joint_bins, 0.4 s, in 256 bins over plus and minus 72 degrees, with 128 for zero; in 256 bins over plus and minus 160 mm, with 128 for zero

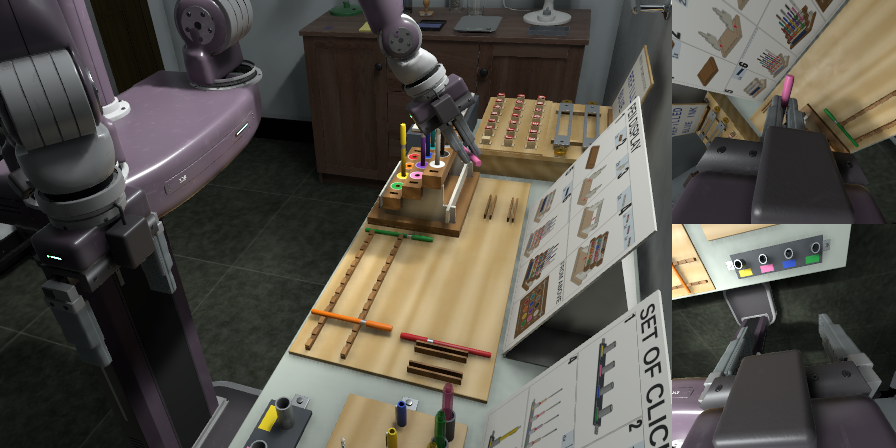R joints 39 0 19 132 0 29 -39, 252 -341 1095, 0 0 -100, 0 -100 0, 94. L joints 2 5 57 93 19 -6 -84, 494 215 1021, 51 6 -86, -75 -46 -48, 10. Torso joints 819. Base. Camera 612 -634 1459, -33 76 -56, 93 35 -8

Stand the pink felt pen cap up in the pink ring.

127 127 134 125 128 127 129 255 106 90 156 153 167 83 162 0 132 128 128 128
